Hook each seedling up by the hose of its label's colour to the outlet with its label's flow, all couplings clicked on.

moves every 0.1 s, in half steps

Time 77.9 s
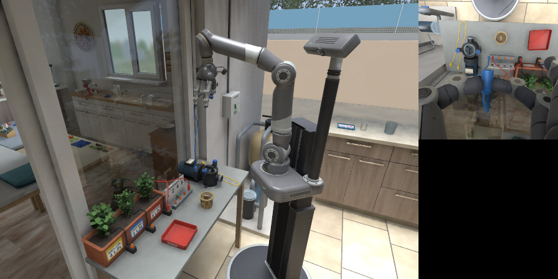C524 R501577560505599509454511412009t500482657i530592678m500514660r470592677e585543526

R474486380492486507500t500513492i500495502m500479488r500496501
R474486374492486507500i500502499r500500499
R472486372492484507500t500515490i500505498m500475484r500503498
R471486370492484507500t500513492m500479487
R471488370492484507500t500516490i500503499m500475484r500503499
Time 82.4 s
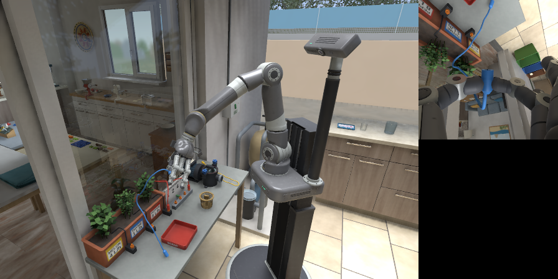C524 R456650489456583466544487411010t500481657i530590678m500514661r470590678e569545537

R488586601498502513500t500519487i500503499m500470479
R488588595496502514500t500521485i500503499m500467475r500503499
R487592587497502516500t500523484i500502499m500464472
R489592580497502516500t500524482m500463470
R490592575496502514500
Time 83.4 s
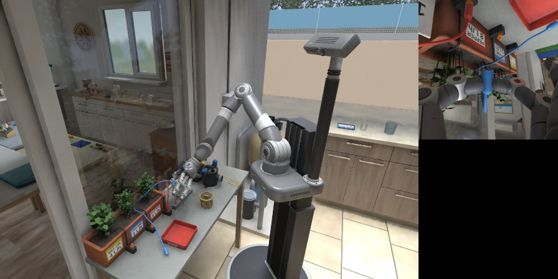C524 R449702536433564462544493411009t500482657i530594677m500514660r470594677e551586600

R491592568496502520500e507622576
R492582558496502518500e512614561
R494570551495502516500e524608551
R495560542497500516500
R498546532496500514500
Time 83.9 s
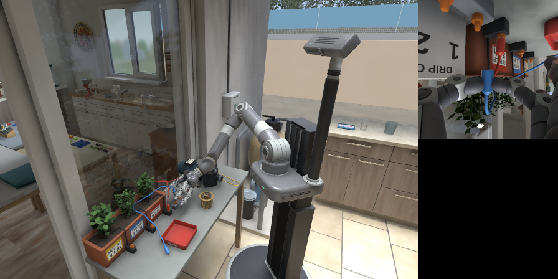C524 R446723551423550460544497410009t500482657i530594677m500514660r470594677e556618617

R499534523498502511500t500522485m500465474
R500522513499502509500t500524483m500463470
R498514507t500521485i500498501m500466475r500498501
R501506504499500503500t500518488i500493503m500470480r500494502
R501502502t500515490i500492503m500475484r500493503
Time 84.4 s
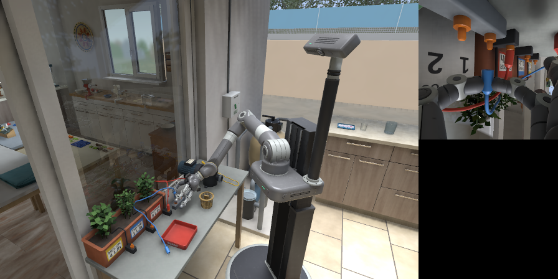C524 R446729555419543460544498410009t500482657i530592678m500514661r470592678e562630621

R500500500t500512492i500495502m500480488r500495502
Rt500512493i500501499m500481489r500501500
R499502498i500505498r500504498
R501516497
R501528497502500499500i500505498r500504498
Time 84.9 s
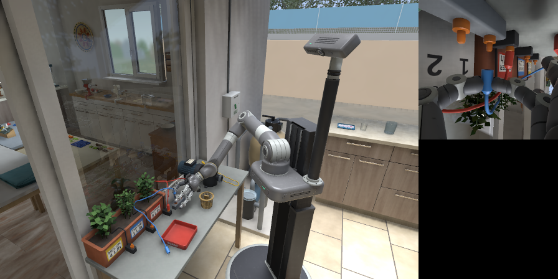C524 R446730554419543460544498410010t500481657i530591678m500514661r470591678e561632621

R499528498
R499524498
R502520499e502524506
R501516502e504522505
R501514502e499516503
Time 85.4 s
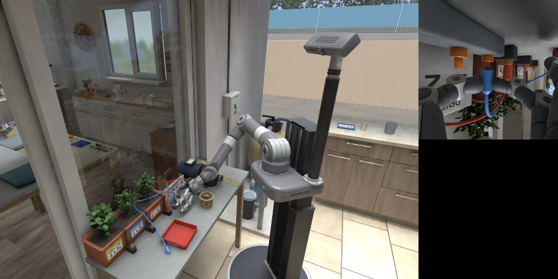C524 R446737554419544460544499410010t500481657i530593677m500514661r470593677e560637621

R500516500
R500522500t500515491i500501500m500477486r500502499
R500526500t500517489m500474482
R503530501t500519489m500470478
R503534501t500521487m500467474
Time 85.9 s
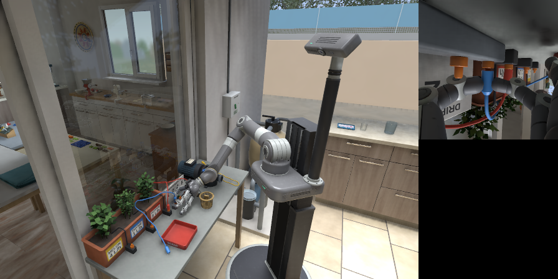C524 R446739554419543460544500410010t500481657i530595676m500514660r470595676e559640621

Rt500523484m500464471
Rt500524484m500462470
hold
hold
R500518500
R500510500
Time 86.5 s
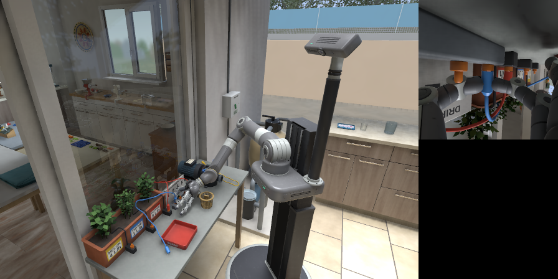C524 R446740554419543460544500410010t500481657i530595676m500514660r470595676e560640621

R500504500
R500500500
R500498500
R500496500
Rt500522485i500498501m500466473r500498501
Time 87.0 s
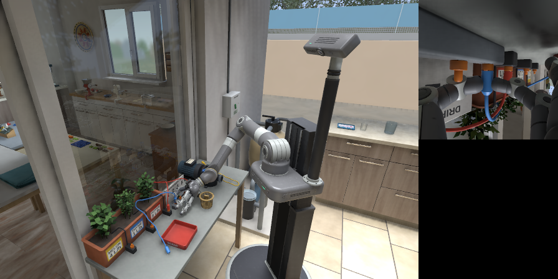C524 R446739554419544460544499410010t500481658i530595676m500514660r470595676e559639621

Rt500519488i500495502m500470478r500494502
Rt500518489i500496501m500471480r500496502
Rt500520487i500499500m500468476r500500501
R500500500t500522485i500503499m500465472r500503499 B500500500
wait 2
Rr500501499
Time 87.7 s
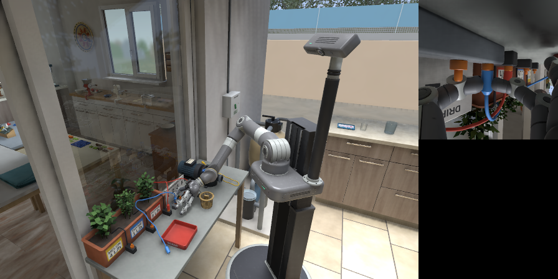C524 R446739554419543460544499410010t500481658i530594677m500514660r470593677e560639621

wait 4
Rt500521486i500501500m500467474
R500500500500500500500t500511494m500482490
Rt500499500i500499500m500499500
Rt500498500i500499500m500501500
Rt500497500m500502500
Rt500496500m500503500
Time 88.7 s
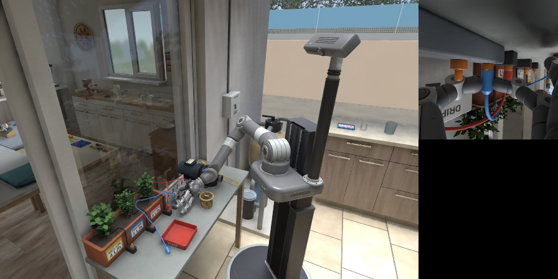C524 R446739554419543460544499410014t500479658i530594677m500516661r470594676e560639621

Rt500493500i500510495m500508500r500510495
Rt500495500i500519490m500508499r500520489
Rt500499500i500523486m500505499
Ri500516489m500501499r500515490
Rt500501500i500512491r500511492
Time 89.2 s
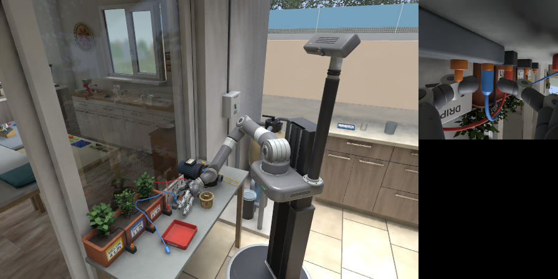C524 R446739554419543460544499410026t500474658i530616664m500523660r470614665e560639621

R503498501t500499500i500508494m500501500r500509493
R505494503t500499500i500505496r500507495
R513486506
R519478513
R520462516i500501499
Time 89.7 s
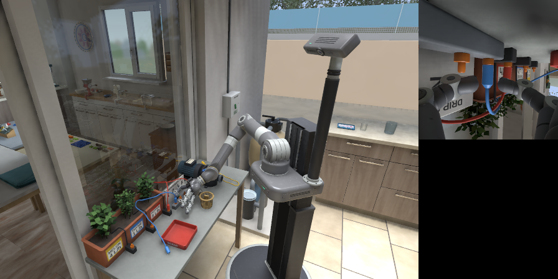C524 R449736556419544460544499410027t500474657i530624658m500524660r470625657e563636622

R517446520
R510432522e539446504
R501420523e526430495
R497412522i500502498e512408485
R494408521e520412483
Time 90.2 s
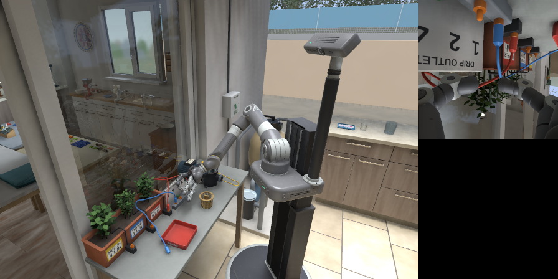C524 R451717562419543460544499410027t500474657i530623658m500524660r470624657e570618621

R496412518502498499500e530428483
R496420514504498501500e528438482
R492440496511496494500e502434474
R489466468518490483500e466424461
R489490436520486477500e440426453
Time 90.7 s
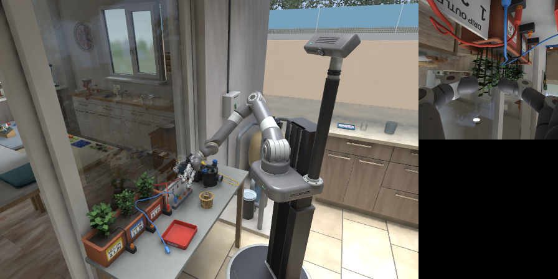C524 R449698562424552461548503412027t500474657i530623659m500524660r470624657e571597614

R491508412518484471500
R496516394517482469500
R495516386519480470500
R489512381521480474500e409478442
R481506386520484478500
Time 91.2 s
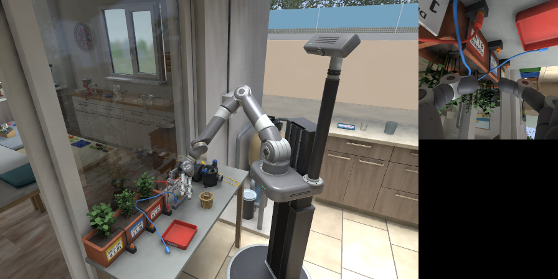C524 R447702533448576461563504423027t500474657i530623659m500524660r470624657e548586599

R476502392520486483500
R475502388518488485500
R477504388519490487500
R479504387520490491500
R480506384519492494500e429498402
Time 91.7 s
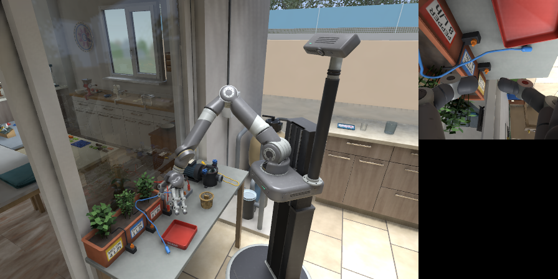C524 R441704503463588471572508431027t500474657i530623659m500524660r470624657e525581574

R481512388518494496500
R485516399516494497500
R486518414515496499500
R488518432513500500500
R492514456511502501500
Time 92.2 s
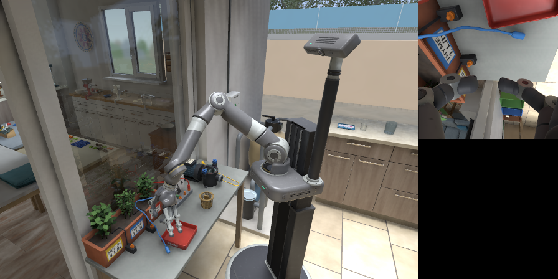C524 R437708477466593483575516436027t500474657i530623659m500524660r470624657e510584549

R496510476509502501500
R499504490
hold
hold
hold
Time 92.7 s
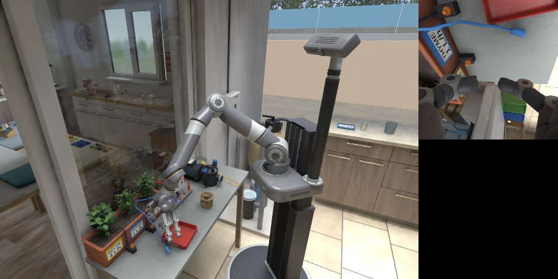C524 R437710474465593487575519436027t500474657i530623659m500524660r470624657e509584544

R502502499499506498500t500495500m500505500
R504504499496518495500
R504510499490536491500
R506514498487552487500m500502500e489514491
R508518497486562484500e487516487
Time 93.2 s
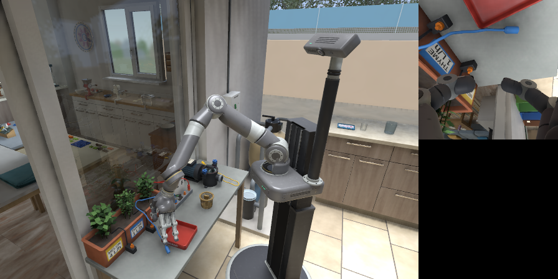C524 R438712474469594490556510418036t500469657i530623659m500529660r470624657e507586542

R509520497486570484500e488514483
R510520499488574483500e487514479
R510520499489576485500e488514477
R510522499491576486500e488516477
R509520497491576486500
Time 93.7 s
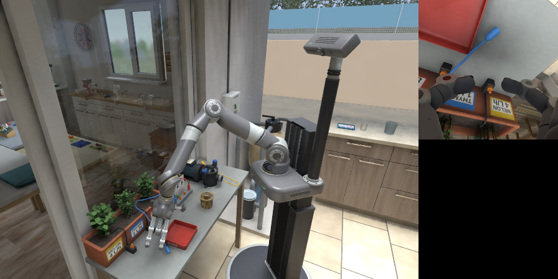C524 R440718473479598498489495401037t500469657i530623659m500529660r470624657e504590536

R509520497492578488500
R510522499494578489500
R510522499497576491500
R510524499499576492500e489520472
R506530500500578494500
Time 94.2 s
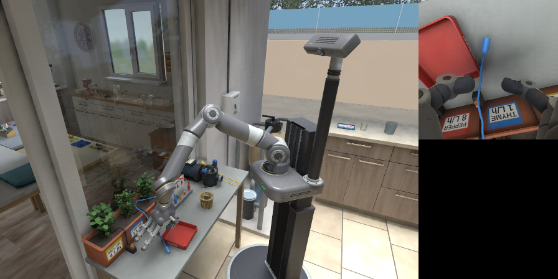C524 R443724473490599505423495436037t500469657i530623659m500529660r470624657e501594529

R504536501500578494500
R503544501503576495500
R501550502505576496500
R501548502506568498500e484542472
R501542502506558498500e486538477
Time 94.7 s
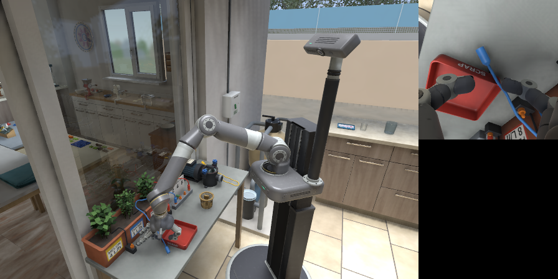C524 R444736473501599512400500503037t500469657i530623659m500529660r470624657e497604520

R501530502504542501500e492526482
R500518500504526501500
hold
R500500500500502500500
hold
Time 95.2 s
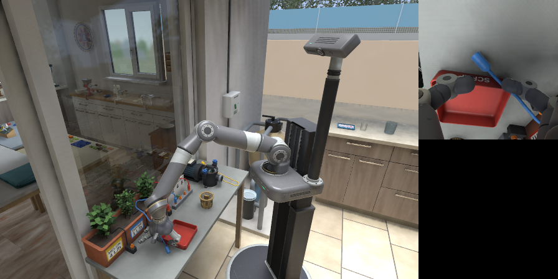C524 R444741474504599514403500526037t500469657i530623659m500529660r470624657e496608516

hold
R499510498509496501500
R499520496517492501500
R500528494523492499500
R498532494525492500500
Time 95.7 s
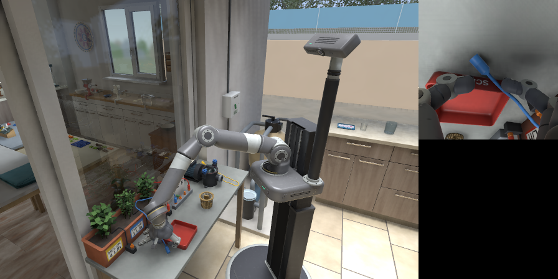C524 R444744473503597525402498522037t500469657i530623659m500529660r470624657e496613508

R501530497519494500500
R500524500508496499500
R499518503503494501500
R496514501501490504500
R494506494501484508500
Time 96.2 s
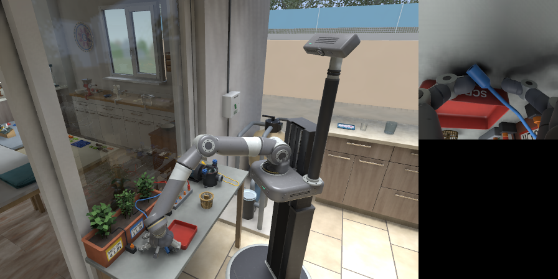C524 R444751473501594534401495515037t500469657i530623659m500529660r470624657e496619501

R490500489501476510500
R487496487502472512500
R488496489499470511500t500501500i500502498
R489498487496470508500i500503497m500499500e503482508
R489498487496470506500i500502498m500499500
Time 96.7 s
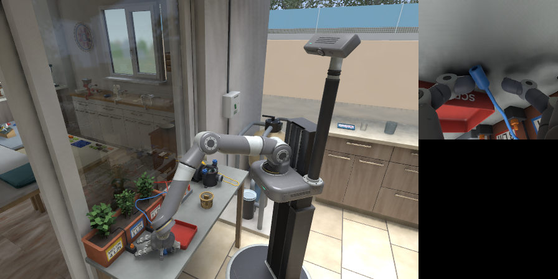C524 R440750470483594531402486489037t500469657i530622659m500529660r470624657e498614499

R490500489495470504500t500502500i500501499m500497499
R490500489496470499500t500505499i500498502m500493498r500496504
R489502487493470492500t500507498i500494505m500490496r500492507
R490504489494472487500i500491507m500493498r500491508
R490504491494478487500t500499501i500505495m500503502r500504496
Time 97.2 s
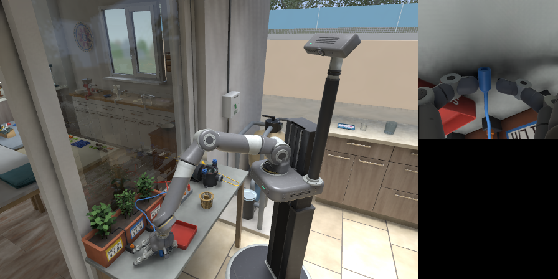C524 R437751466480596521408489462022t500475656i530616664m500520657r470617663e496614503

R493502492494482489500i500507493r500506495
Ri500509493r500508493
R500500500499498498500
Rr500501499
hold
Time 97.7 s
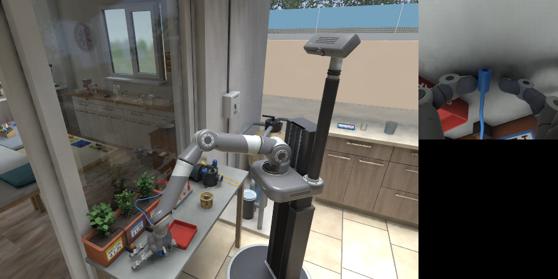C524 R437751465483597517411492455030t500472658i530625657m500525660r470623658e495615506

Rr500502498
hold
hold
R500500500494500496500t500501500m500499500r500501499
R500500500487502492500t500504499i500496503m500495498r500499500
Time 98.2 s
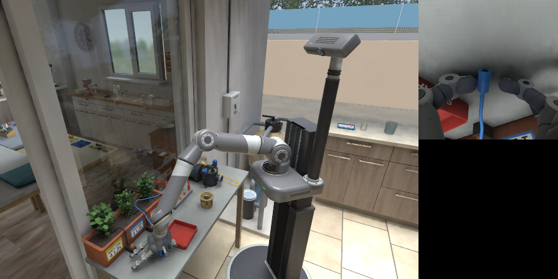C524 R437751465484598515411493455030t500472658i530625657m500525660r470623659e495615508

R501500502476504485500t500502500i500499501m500498500r500502498
R504502501468506479500t500504499i500496504m500494498r500500499
R503502501465506478500t500500501i500502498m500502501r500505496
R503502501467506477500m500502501e488548590
R503500501473504482500i500503497r500505496
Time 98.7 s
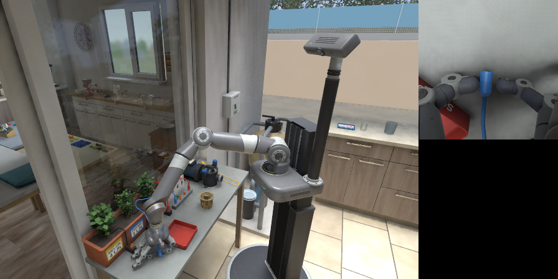C524 R438752464502599489408498461025t500475658i530621660m500523659r470621660e491623528

R503500501481502487500t500504500i500504496m500497501r500504496
R501500497489502493500t500505500m500496501
Rt500505500m500495500
Rt500504500i500504496m500495500r500501499
Rt500503500m500495500
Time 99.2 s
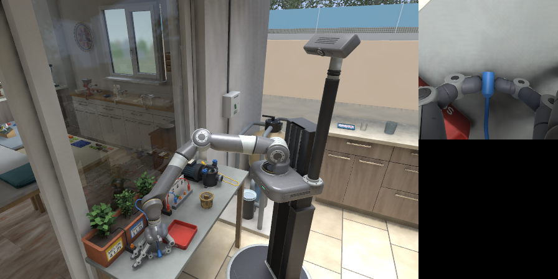C524 R438752464508598480407500462016t500479658i530620661m500519660r470625657e491627534

Rt500498500m500499500
Rt500501498i500504497m500496497r500498502
Rt500504497i500499500m500492495r500493506
Rt500506496i500495504m500490494r500493506
Ri500492506m500491496r500492506
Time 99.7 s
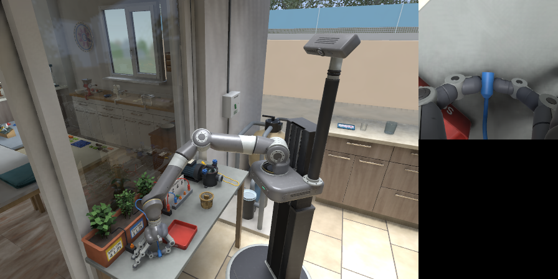C524 R438752464507598480407499462013t500480657i530619662m500516659r470621660e491627534

Rt500507497i500492506m500490496r500492506
Ri500492506r500492506
Ri500492505r500492506
R503502501t500509496m500486493
R503498501t500516491i500498501m500475484r500492506
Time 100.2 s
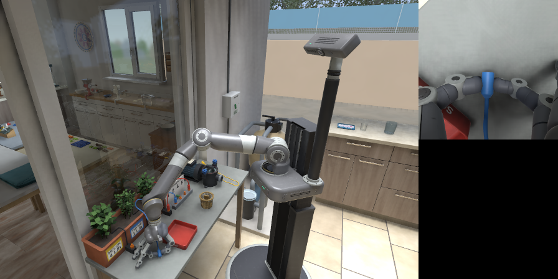C524 R438751464506598480407498462012t500480657i530606671m500516659r470617663e491627534

R503494501t500524485i500496502m500465473
R503486501501500497500i500495503m500464473r500492505
R501474502503500501500t500524485i500494503m500463472r500492505
R498460501504498507500t500523485i500495502r500492505
R499450503507494515500i500496502r500492505
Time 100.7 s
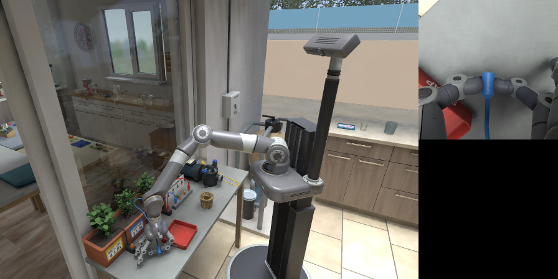C524 R438746464504598482408497462010t500482656i530599674m500516659r470607670e492621534

R497438503511492521500i500496502r500492505
R497430505516490528500i500496502r500492504
R497426505523488537500e539392453
R498426507527486542500
R497426509529484543500r500497501
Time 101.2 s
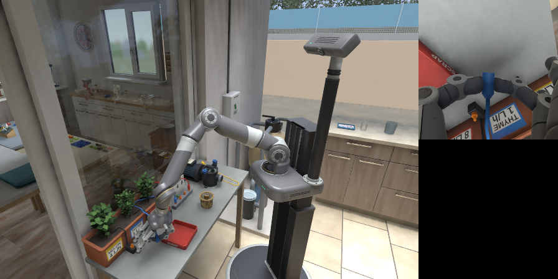C524 R436727466475597497416477450010t500482656i530595676m500516659r470597676e501594524

R494428513532486544500
R489436523532488544500e562434414
R484448535534490544500e549458426
R481468551534490539500e531482441
R478486560532486533500
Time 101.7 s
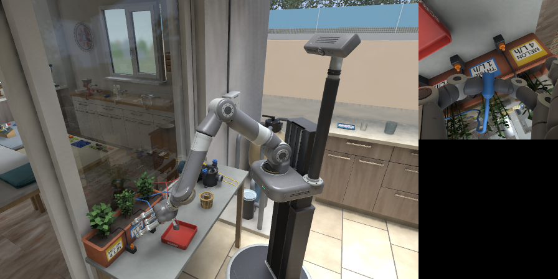C524 R432711475439577518436465432010t500482656i530595676m500515659r470594676e515578505

R476508572532482527500
R474526580534480520500
R473542577535478511500
R471552571536478507500
R474556560534478506500
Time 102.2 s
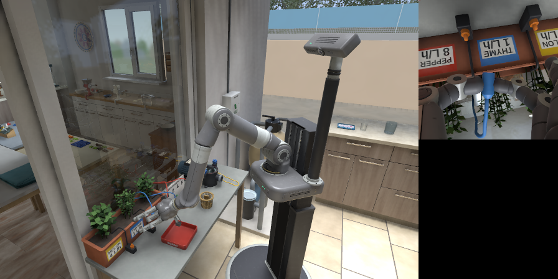C524 R424718495424560525456481412010t500482656i530595676m500516659r470594676e511586499

R476552548529480505500
R479544537525484504500
R481534525518488504500
R487522513512494504500
R494514506507496502500
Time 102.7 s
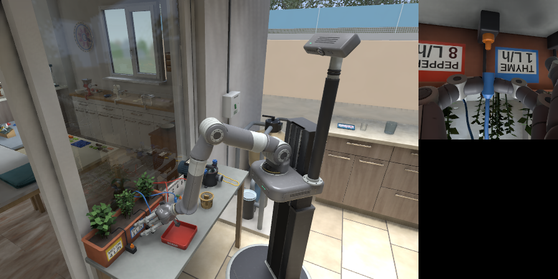C524 R419729504418551526469499405010t500482656i530595676m500516659r470594676e505599495

R499506503504498501500
hold
hold
R499514503498500501500
R497528505497500503500
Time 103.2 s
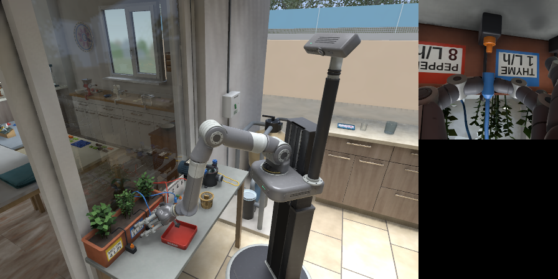C524 R418731505417550526470500405010t500482656i530595676m500516659r470594676e504602494

R499530504
R501524502
R500518500
R500518500
R500516500
